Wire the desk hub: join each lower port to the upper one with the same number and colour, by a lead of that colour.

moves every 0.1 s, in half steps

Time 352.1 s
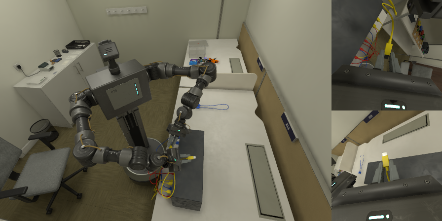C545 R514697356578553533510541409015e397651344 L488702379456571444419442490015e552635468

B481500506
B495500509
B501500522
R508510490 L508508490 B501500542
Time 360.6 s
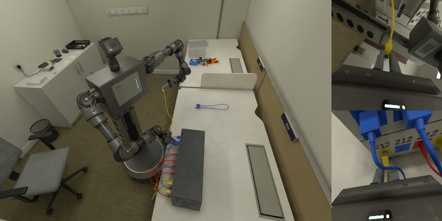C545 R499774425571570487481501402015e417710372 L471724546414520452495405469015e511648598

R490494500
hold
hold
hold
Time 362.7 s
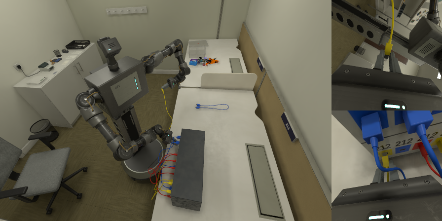C545 R500773425569571486480500402015e416711374 L471724546414520452494405470015e511648597

R528500492
R528498492
R529498490
hold
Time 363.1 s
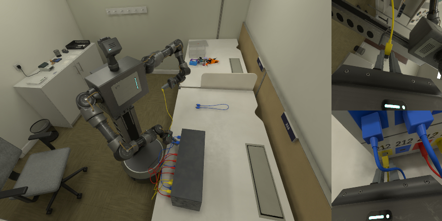C545 R500773425569571486480500402015e417711374 L471724546415520452494405470015e511648597

hold
hold
R531500490
hold
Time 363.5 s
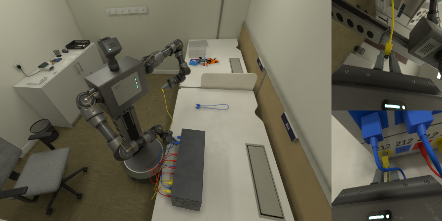C545 R500773425569571486480500402015e417711374 L471724546415520452494405470015e511648597

hold
hold
R492510498
R478516497499500494500
R476518499
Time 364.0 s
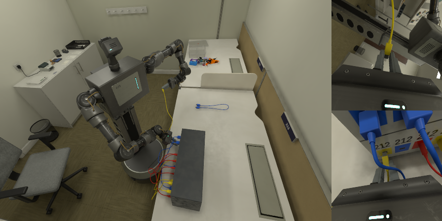C545 R499775425571569486480500402015e417710373 L472724546414520452495405469015e511648598

hold
hold
R496500499
hold
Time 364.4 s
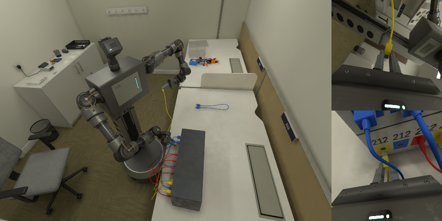C545 R497776424572568486480500402015e418709373 L471724546414520452495405469015e511648598

hold
R506500501500500502500
R512498501501502504500
R520498500
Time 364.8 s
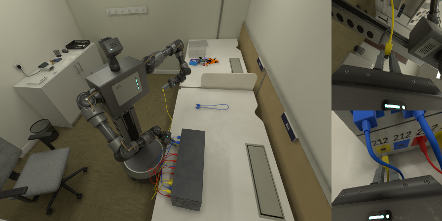C545 R498776424570569485480500402015e417710373 L472724546414520452495405469015e511648597

R525500497
R528500496
R530500494
R530502492
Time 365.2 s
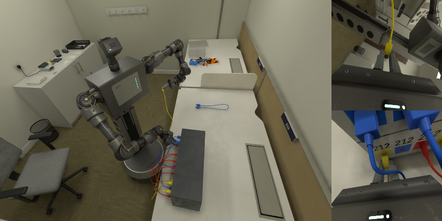C545 R502776424570570485479500402015e418711375 L471724546414520452495405470015e511648597

hold
R522500494
R526500493
hold
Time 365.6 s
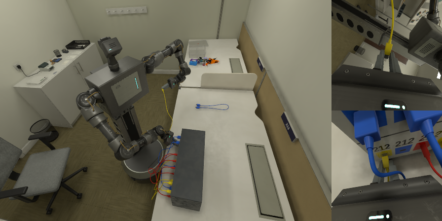C545 R502776424569571485479500402015e417712375 L471724546414520452495405470015e511648597

R528500494
hold
R530500492
hold
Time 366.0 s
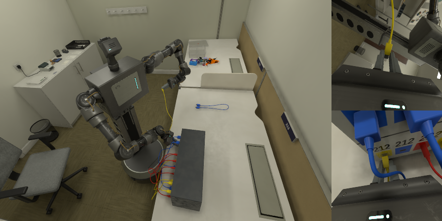C545 R502776424569571485480500402015e417712376 L471724546414520452494405470015e511648597

hold
L516504475498502498500
L525506448498502491500
L538508416495506485500
